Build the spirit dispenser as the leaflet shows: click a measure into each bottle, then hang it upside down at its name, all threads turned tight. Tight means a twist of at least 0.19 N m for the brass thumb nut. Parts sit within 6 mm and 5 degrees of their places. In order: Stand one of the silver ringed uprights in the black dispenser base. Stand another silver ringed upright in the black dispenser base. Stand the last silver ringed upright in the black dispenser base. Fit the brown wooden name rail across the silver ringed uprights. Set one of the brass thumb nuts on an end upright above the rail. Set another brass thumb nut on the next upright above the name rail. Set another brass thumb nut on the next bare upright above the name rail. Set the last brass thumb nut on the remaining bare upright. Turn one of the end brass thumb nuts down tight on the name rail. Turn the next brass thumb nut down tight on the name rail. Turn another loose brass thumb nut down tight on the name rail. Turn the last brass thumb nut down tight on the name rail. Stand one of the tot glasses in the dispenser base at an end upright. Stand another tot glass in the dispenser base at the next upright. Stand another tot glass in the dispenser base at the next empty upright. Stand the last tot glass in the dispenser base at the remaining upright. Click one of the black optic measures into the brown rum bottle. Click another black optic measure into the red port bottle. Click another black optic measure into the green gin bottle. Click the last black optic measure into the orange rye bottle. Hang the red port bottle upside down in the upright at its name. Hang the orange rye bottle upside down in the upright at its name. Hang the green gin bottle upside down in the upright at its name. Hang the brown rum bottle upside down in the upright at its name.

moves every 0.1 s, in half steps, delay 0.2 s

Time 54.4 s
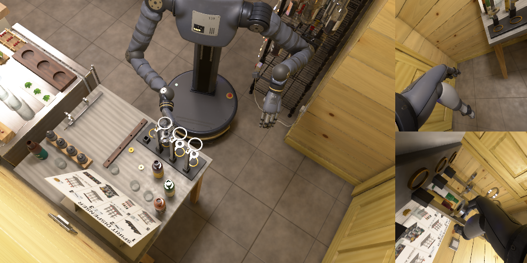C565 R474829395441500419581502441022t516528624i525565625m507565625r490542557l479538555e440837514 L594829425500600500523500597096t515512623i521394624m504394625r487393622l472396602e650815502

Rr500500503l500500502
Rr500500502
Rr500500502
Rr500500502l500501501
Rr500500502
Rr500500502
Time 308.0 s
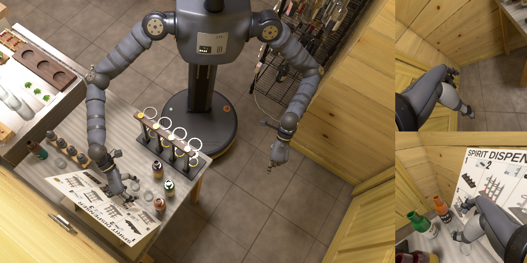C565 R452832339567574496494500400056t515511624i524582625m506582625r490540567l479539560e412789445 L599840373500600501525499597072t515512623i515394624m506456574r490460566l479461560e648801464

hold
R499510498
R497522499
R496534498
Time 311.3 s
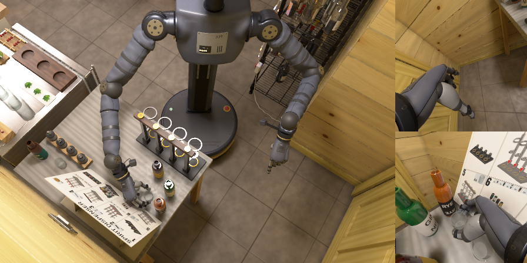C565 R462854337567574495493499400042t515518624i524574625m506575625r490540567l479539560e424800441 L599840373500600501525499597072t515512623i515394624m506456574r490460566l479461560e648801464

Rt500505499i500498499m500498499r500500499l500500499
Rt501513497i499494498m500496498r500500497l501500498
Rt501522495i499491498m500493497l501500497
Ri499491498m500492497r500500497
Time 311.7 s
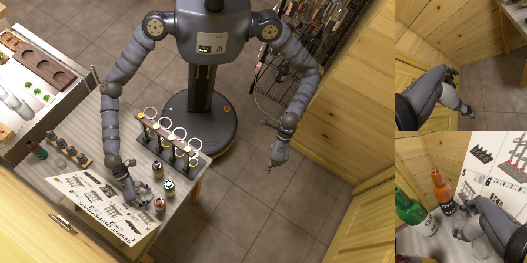C565 R462854337567574495493499400039t515518624i524572625m506571625r490540566l478539560e424800441 L599840373500600501525499597072t515512623i515394624m506456574r490460566l479461560e648801464

Ri499490498m500491497r500500497l501500497
Rt502519496i499489498r500500497
Rr500500497l501500497
Ri499490498r500500497
Rt502520496l500500498
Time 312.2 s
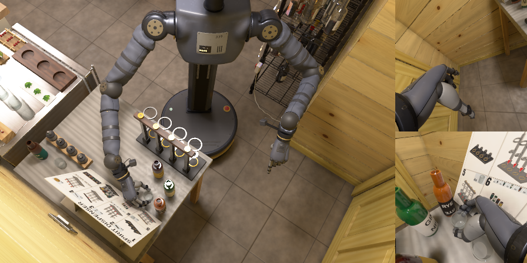C565 R462855337567574495493499400036t515520624i524571625m507572625r490540561l479539555e424800441 L599840373500600501525499597072t515512623i515394624m506456574r490460566l479461560e648801464

Rr500501497l500501498
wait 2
R500490500r499501499l500501499 L503486501
R499478503 L507468500
R498458511 L514442500
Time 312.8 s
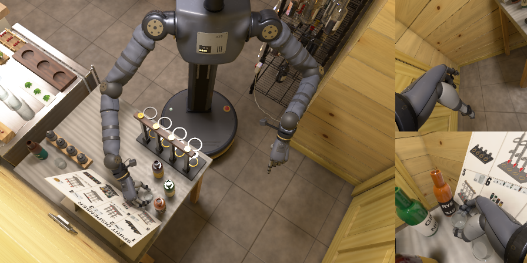C565 R462854338567574495493499400036t515520624i524571625m507572625r491541557l479540552e424800441 L599840373500600501525499597072t515512623i515394624m506456574r490460566l479461560e648801464

R494440525502500499500t503520496r500501499l500501499e453466523 L520422502
R488434548503500498500 L524410501
R479436568 L524404501
R474444583503498498500 L523402502
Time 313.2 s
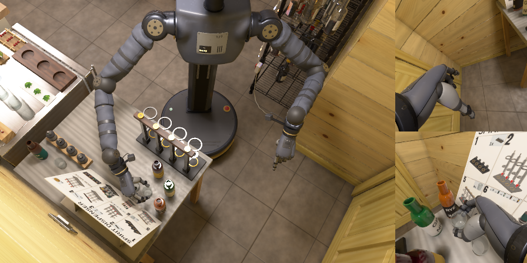C565 R461844341567574495493500400036t515520624i524571625m507572625r490542556l478541551e418796444 L603826373500600500525500597072t515512623i515394624m506456574r490460566l479461560e652796462

R472450587 L524404501
R480458591 L523404499
R495464596497500499500 L525404498
R514474593 L526404500
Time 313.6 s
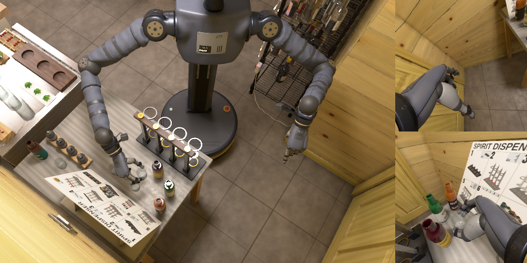C565 R455832360568574497493502400036t515520624i524572625m507572625r490542556l478542551e403785459 L608804373500600500525500597072t515512623i515394624m506456574r490460566l479461560e655787459

R530482585498500501500 L524404501
R533490562 L523408499
R525496539 L521418499
R514500517 L515438498
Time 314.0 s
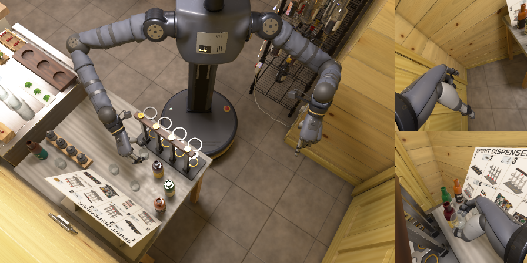C565 R459827379567574495493499400036t515520624i524572625m507572625r490542556l478542551e394769473 L613782373500600500525500597072t515512623i515394624m506456574r490460566l479461560e657779453

R503500505 L509460499
L504482500
hold
hold
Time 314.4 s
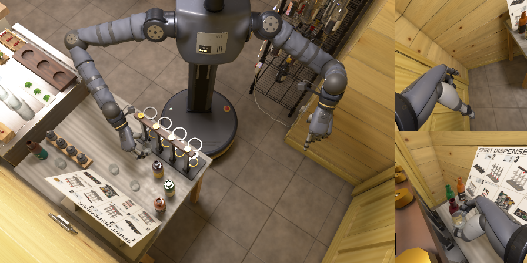C565 R461827383567574495493500400036t515520624i524572625m507572625r490542556l478542551e393765475 L616770373500600500525499597072t515512623i515394624m506456574r490460566l479461560e656773447

L500500500
hold
R499500498
hold
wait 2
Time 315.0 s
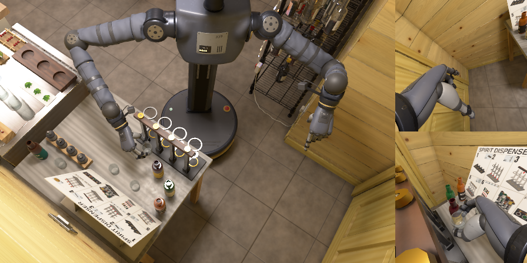C565 R461827382567574495493500400036t515520624i524572625m507572625r490542556l478542551e393766475 L616770373500600501525499597072t515512623i515394624m506456574r490460566l479461560e656773447

B501500497
B502500488
B505500475
R497502499 B507500461
R496502500 L496500498 B509500448
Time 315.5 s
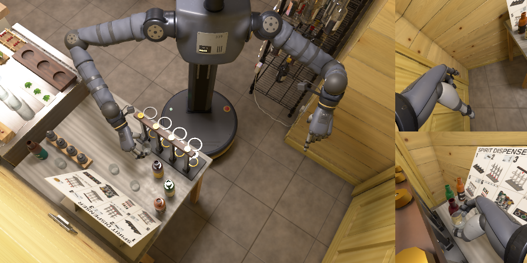C565 R460827383567574494492500400036t515520624i524572625m507572625r490542556l478542551e393766476 L615770372500600500526500597072t515512623i515394624m506456574r490460566l479461560e656773445

L493500497 B511499438
B512499431
R498500501 B513499425
B514499421
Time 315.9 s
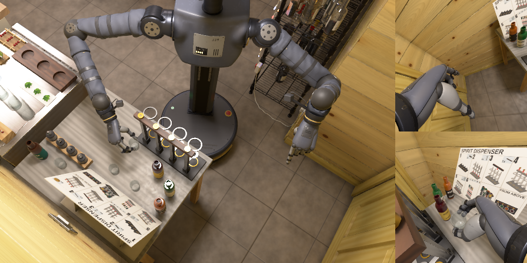C565 R444827390566574485479500402036t515520624i524572625m507572625r490542556l478542551e390765491 L596770358500600500539500592072t515512623i515394624m506456574r490460566l479461560e646773425

B515499419
B514499420
B514499423
B513499430
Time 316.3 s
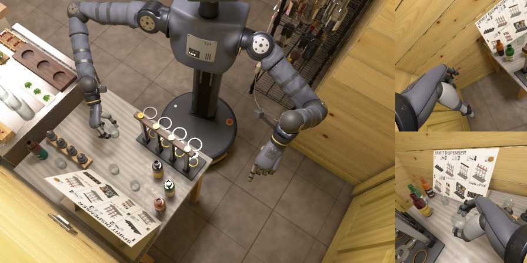C565 R421827406561574471458500409036t515520624i524572625m507572625r490542556l478542551e391765517 L562770341500600500558499581072t515512623i515394624m506456574r490460566l479461560e626773396

B511499438
B509499449
B507499462
R502498499 L504500500 B505499475
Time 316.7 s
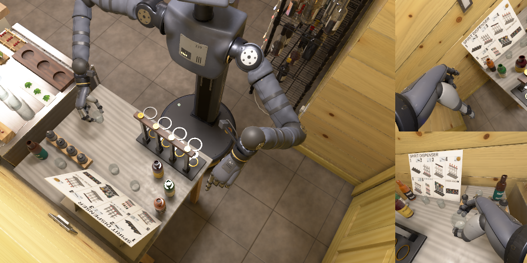C565 R403827425554574460440500420036t515520624i524572625m507572625r490542556l478542551e396765539 L528770333501600500574499568072t515512623i515394624m506456574r490460566l479461560e602773373

L504500500 B503500488
R502498496 L506500501 B496500497
B485500496
L505496504 B472500493
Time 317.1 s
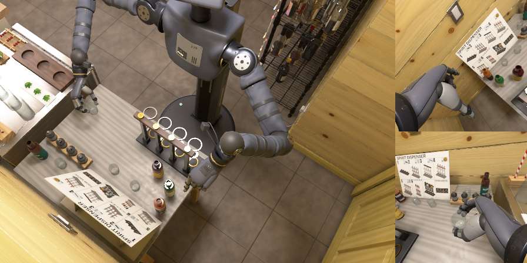C565 R397827434550574455433500425036t515520624i524572625m507572625r490542556l478542551e400765549 L514770331501600500579499561072t515512623i515394624m506456574r490460566l479461560e590773365

B460500491
B451500488
B444500482
L503500501 B440500479
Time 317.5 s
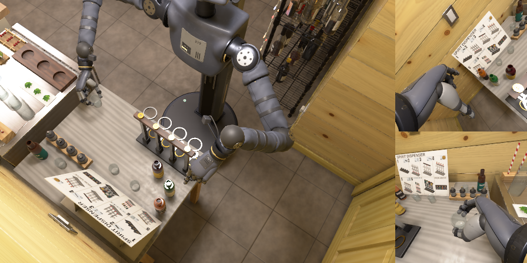C565 R402827446549574454431500428036t515520624i524572625m507572625r490542556l478542551e409766562 L515771340501600501581499558072t515512623i515394624m506456574r490460566l479461560e594773372

R501500502 L500500500 B439500477
B440500476
B444500477
B451500480
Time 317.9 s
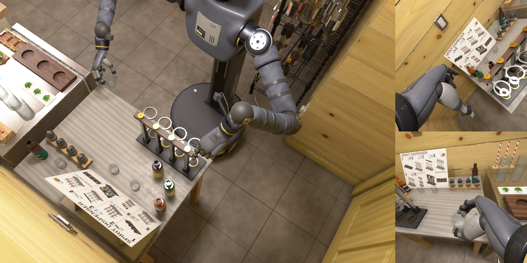C565 R416827475545574451427500432036t515520624i524572625m507572625r490542556l478542551e431766589 L523770362500600500585499553072t515512623i515394624m506456574r490460566l479461560e603773388

B460500483
B471500487
R497502495 L497504495 B484500492
B495500500
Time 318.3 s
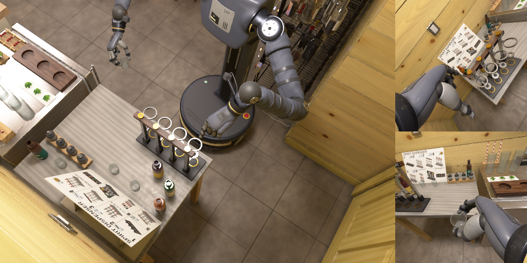C565 R430827499542574448423499437036t515520624i524572625m507572625r490542556l478542551e451766612 L530770380500600500588500548072t515512623i515394624m506456574r490460566l479461560e611773401

B498499512
B497499529
R503498498 L504500500 B494499545
L511498502499498503500 B492499557
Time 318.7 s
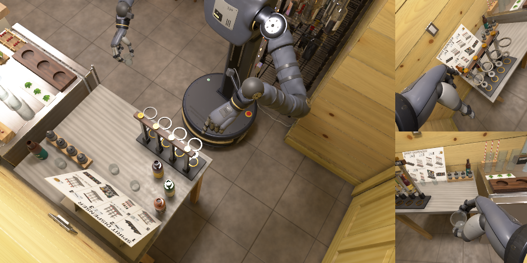C565 R433827502543574448423500437036t515520624i524572625m507572625r490542556l478542551e454766614 L533770382501600500588499548072t515512623i515394624m506456574r490460566l479461560e614773404

R504496500 B490499564
B491499565
L499500498 B492499560
B493499550
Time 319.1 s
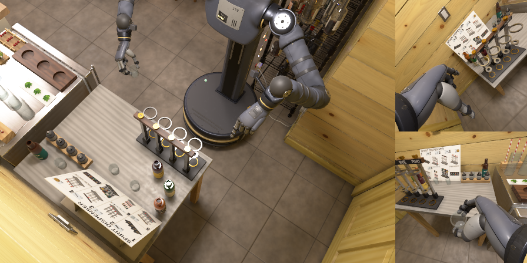C565 R443827482551574456434500425036t515520624i524572625m507572625r490542556l478542551e444766597 L562770381500600500578500563072t515512623i515394624m506456574r490460566l479461560e638773417

B494499537
L497498502 B497499521
R498500504
B500499500
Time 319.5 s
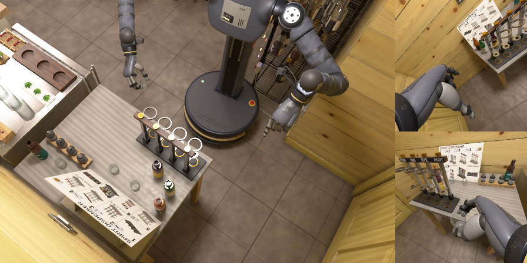C565 R455827465557574465447500415036t515520624i524572625m507572625r490542556l478542551e438766579 L588770384500600500567500574072t515512623i515394624m506456574r490460566l479461560e658773432

B500499502
L500500500 B500499504
L503500501500502500500 B499499506
B499499508
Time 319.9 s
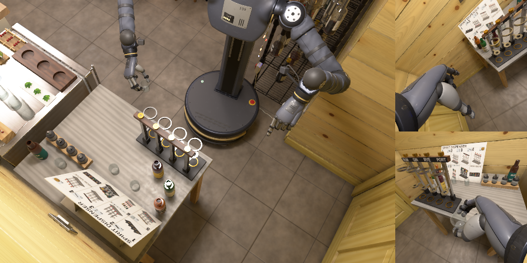C565 R455827464558574465448500414036t515520624i524572625m507572625r490542556l478542551e437766577 L590770385500600500566500575072t515512623i515394624m506456574r490460566l479461560e659773433

L500498500500500500500 B499499509
B498499510
L498500501 B498499511
B498499512
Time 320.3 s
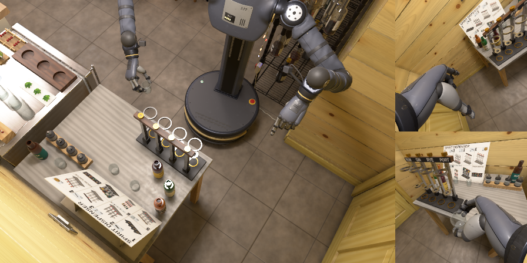C565 R458827462558574466450500413036t515520624i524572625m507572625r490542556l478542551e437766575 L594770386500600500565500576072t515512623i515394624m506456574r490460566l479461560e662773435

B498499513
B498499514
B499499514
B498499515
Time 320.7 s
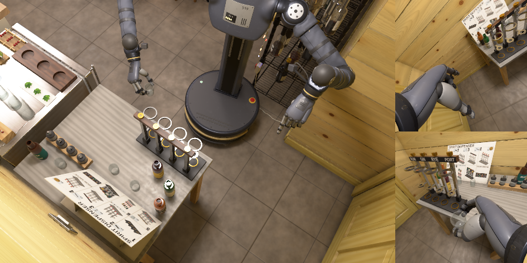C565 R461827458559574469454500411036t515520624i524572625m507572625r490542556l478542551e436766570 L600770388500600500562500579072t515512623i515394624m506456574r490460566l479461560e666773440

B498499517
B498499517
B498499517
B497499517
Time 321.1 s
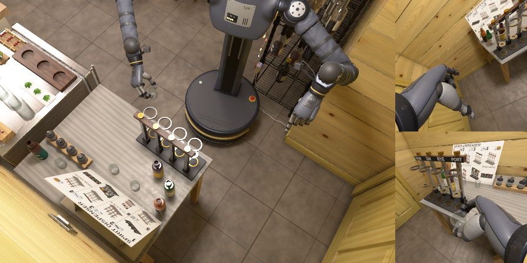C565 R465827454561574472458500409036t515520624i524572625m507572625r490542556l478542551e435766565 L607770390500600500558500582072t515512623i515394624m506456574r490460566l479461560e671773445

B498499517
B498499516
B498499517
B498499517
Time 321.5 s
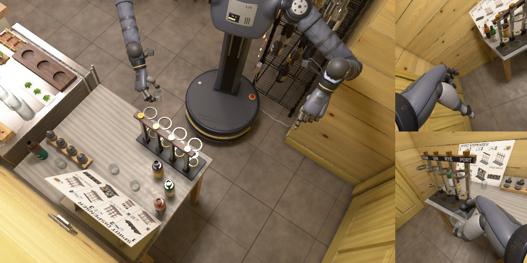C565 R471827449562574475463500407036t515520624i524572625m507572625r490542556l478542551e434766558 L616770393500600500553500585072t515512623i515394624m506456574r490460566l479461560e676773451

B498499516
B498499515
B498499514
B498499514
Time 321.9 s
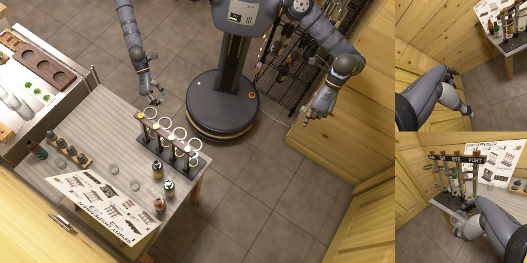C565 R476827445564574478468500405036t515520624i524572625m507572625r490542556l478542551e434766552 L624770396500600500549500587072t515512623i515394624m506456574r490460566l479461560e681773458

Rt503520495m499492498r500501500 B498499513
B499499512
B499499511
B499499511
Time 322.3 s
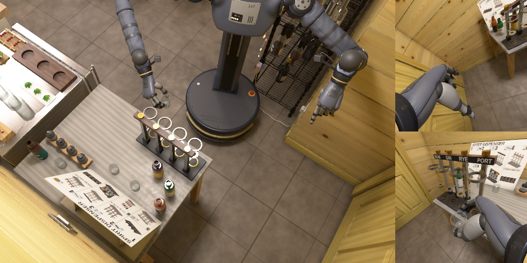C565 R480827442564574481472500404036t516520624i524572625m507572625r490542556l478542551e434766547 L630770400500600500545500589072t515512623i515394624m506456574r490460566l479461560e685773464

B499499509
B499499507
B499499506
B499499504
